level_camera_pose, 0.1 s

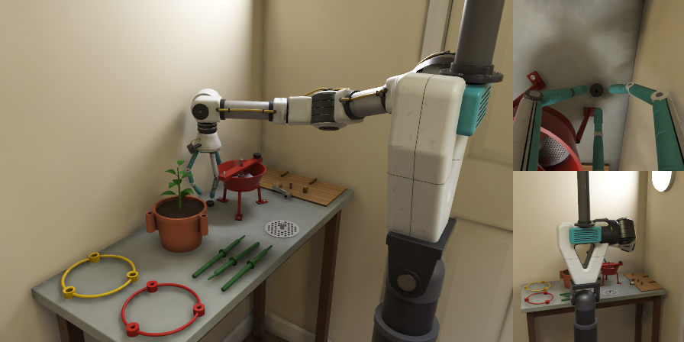R -142 616 1309, 0 100 0, -49 0 87, 40, tips 0 -26 200, 23 13 199, -23 13 199. Base. Camera 1488, 1 38 92, 100 -2 0
R465654577500600500451500587040t500500500i500500500m500500500 B500500500

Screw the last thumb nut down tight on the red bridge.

R465655577500600500451500587040m500501499
